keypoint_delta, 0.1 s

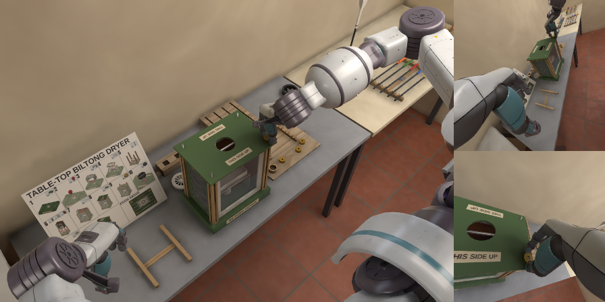R 135 943 891, 1 100 0, -18 0 98, 6, tips 13 39 153, 30 76 155, 9 55 87. L -253 803 372, 0 100 0, -8 0 -100, 77, tips 21 -9 154, 30 -106 155, 6 -107 154. Base. Camera 1241, 0 75 66, 100 0 0

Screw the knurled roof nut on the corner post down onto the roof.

R500500500499499506501499494t511509497i495492497m500500500 L500500500t500500500i500500500m500500500 B500500500
